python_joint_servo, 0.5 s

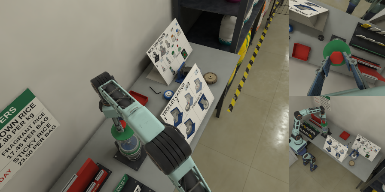R joints 3 20 -18 83 6 78 123, 507 -145 1223, 0 0 -100, -58 81 0, 46. Torso joints 440. Base. Camera 55 163 2046, 41 -47 -78, -84 -52 -13
arm.servo_j([0.054, 0.341, -0.317, 1.457, 0.105, 1.359, 2.144])
arm.gripper.move(0.046)
torso.move(0.440)
base.move(0.000, 0.000, 0.000)

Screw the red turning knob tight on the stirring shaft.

arm.servo_j([0.055, 0.337, -0.318, 1.436, 0.104, 1.382, 2.146])
arm.gripper.move(0.066)
